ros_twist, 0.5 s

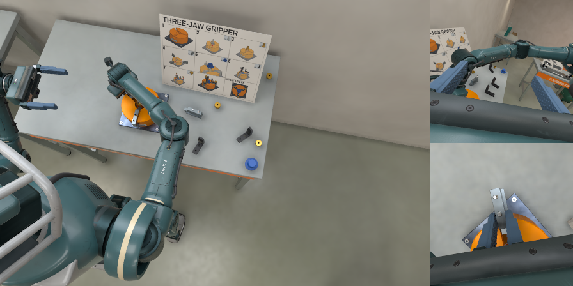R 544 95 86, 13 28 -95, 89 -46 -1, 16. L 393 161 362, 18 -98 -7, -98 -18 12, 110. Base. Camera 150 -385 1079, 25 7 -97, 23 -97 -1

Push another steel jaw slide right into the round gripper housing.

right_twist: {linear: {x: -0.028, y: -0.055, z: 0.001}, angular: {x: 0.00, y: 0.00, z: 0.00}}
right_gripper: {position: 0.001}
left_twist: {linear: {x: 0.000, y: 0.000, z: 0.000}, angular: {x: 0.00, y: 0.00, z: 0.00}}
left_gripper: {position: 0.110}
cmd_vel: {linear: {x: 0.000, y: 0.000}, angular: {z: 0.000}}
